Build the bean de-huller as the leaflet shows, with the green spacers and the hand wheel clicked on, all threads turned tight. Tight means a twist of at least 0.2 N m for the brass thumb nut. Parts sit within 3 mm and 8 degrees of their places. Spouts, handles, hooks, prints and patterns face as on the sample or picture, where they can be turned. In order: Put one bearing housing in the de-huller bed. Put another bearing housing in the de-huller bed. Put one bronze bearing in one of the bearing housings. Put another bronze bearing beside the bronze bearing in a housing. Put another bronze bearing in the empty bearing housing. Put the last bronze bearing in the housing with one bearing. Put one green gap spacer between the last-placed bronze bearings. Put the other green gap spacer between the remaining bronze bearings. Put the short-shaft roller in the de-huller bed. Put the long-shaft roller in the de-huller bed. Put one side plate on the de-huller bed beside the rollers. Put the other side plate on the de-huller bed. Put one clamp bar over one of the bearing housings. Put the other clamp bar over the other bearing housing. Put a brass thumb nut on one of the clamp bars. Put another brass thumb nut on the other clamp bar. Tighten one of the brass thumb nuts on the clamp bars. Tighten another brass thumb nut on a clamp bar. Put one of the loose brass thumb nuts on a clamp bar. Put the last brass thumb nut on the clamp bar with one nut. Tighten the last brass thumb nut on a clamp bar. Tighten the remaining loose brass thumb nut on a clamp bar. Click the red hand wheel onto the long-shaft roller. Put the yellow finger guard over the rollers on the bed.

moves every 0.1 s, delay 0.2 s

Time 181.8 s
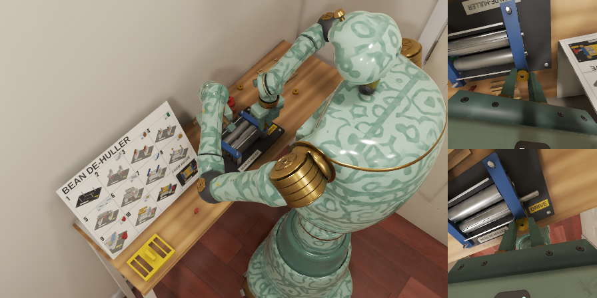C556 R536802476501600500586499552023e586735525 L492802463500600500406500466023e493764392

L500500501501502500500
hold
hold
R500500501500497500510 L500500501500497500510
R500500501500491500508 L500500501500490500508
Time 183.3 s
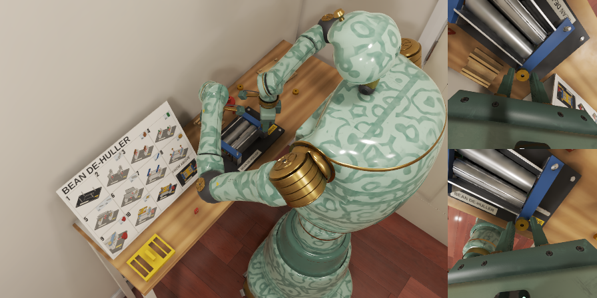C556 R536802477501600501490499599031e587737525 L492802463500600500491500400031e492764392

R500499500500444500500 L500499500500444500500
R500499500500443500500 L501499500500444500500
R500500499500443500500e502506498 L500500499500444500500e499500500
R501500499500444500500 L500500499500443500500
R501500500500444500500 L501500500500444500500
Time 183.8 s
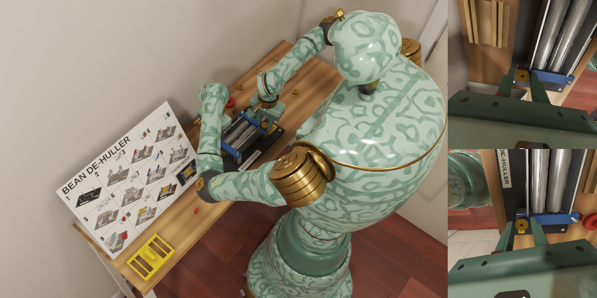C556 R536802477501600501409500542031e588738524 L492802463500600500581500442031e492763392

R500499500500443500500 L500499500500444500500e499499501
R500499500500444501500 L500499500500444499500
R500500499500446501500 L501499500500445499500
R500500500500458500500 L500500499500457500500e500500500
R500499500500473500488 L500500500500473500488
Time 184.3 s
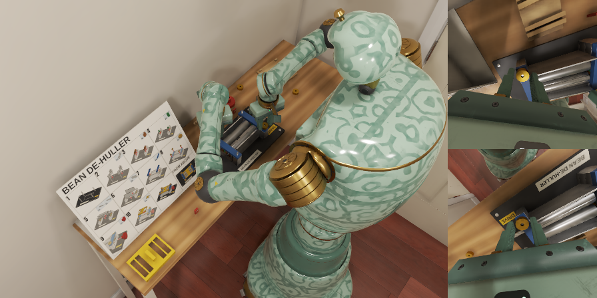C556 R536802477501600501419501442031e588741524 L492802463500600500591500541031e491763392

R500499500500497500500 L501499500500497500500
R501500500500519500500e501502499 L501499500500519500500
R501500500500538500500 L500499499500539500500
R501500500501551500500 L500499499500551500500
R501500500501556500500 L500499499500556500500e502502500
